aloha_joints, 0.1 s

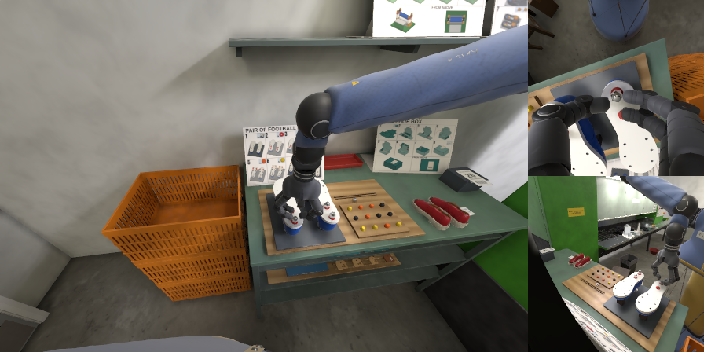R joints 117 14 -107 126 -67 15 105, 528 67 149, -1 0 -100, -12 99 0, 17, tips 0 -20 159, 15 19 160, -15 19 160. Torso joints 662. Base. Camera 136 29 639, 72 29 -64, 37 -93 0
[2.037, 0.242, -1.860, 2.201, -1.165, 0.268, 1.824, 0.11, 0.000, -0.020, 0.159, 0.015, 0.019, 0.160, -0.015, 0.019, 0.160, 0.662, 0.000, 0.000, 0.000]

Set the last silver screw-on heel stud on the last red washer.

[2.050, 0.243, -1.849, 2.199, -1.173, 0.288, 1.824, 0.11, 0.000, -0.020, 0.159, 0.015, 0.020, 0.161, -0.015, 0.019, 0.160, 0.662, 0.000, 0.000, 0.000]
